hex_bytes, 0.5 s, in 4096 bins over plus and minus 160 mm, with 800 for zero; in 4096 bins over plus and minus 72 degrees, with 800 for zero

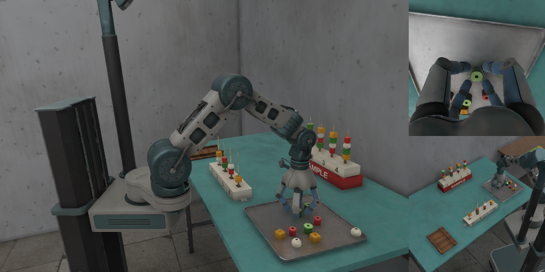R 290 543 842, -1 100 0, 91 0 -41, 42, tips 0 -31 157, 30 0 157, 0 30 157, -31 0 157. Base. Camera 574, -2 29 96, 100 6 0

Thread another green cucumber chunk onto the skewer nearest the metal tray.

804802805800800800CF080083E8017C78008048007CC801835800801800800800
